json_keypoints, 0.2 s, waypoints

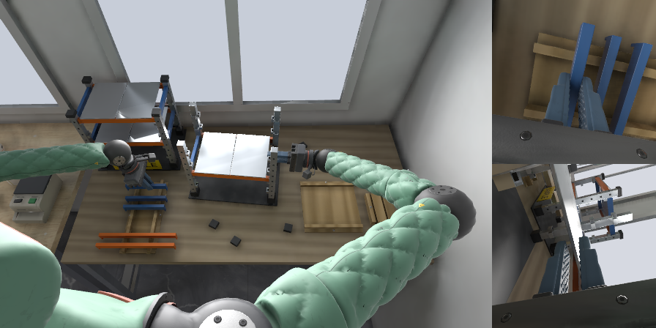R 776 -265 165, 2 100 -1, 0 1 100, 13. L 669 188 70, 3 -26 -97, -100 -10 0, 11. Base. Camera 51 -285 1107, 58 9 -81, 11 -99 -3
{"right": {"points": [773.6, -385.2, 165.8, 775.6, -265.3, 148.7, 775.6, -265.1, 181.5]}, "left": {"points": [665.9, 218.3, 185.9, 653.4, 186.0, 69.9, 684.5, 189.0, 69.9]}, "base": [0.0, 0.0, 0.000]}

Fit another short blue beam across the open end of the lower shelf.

{"right": {"points": [761.0, -407.6, 171.0, 773.4, -289.2, 148.9, 773.7, -287.7, 181.6]}, "left": {"points": [662.3, 210.0, 225.1, 653.7, 180.2, 108.8, 674.1, 181.1, 108.8]}, "base": [-0.1, 0.0, 0.000]}
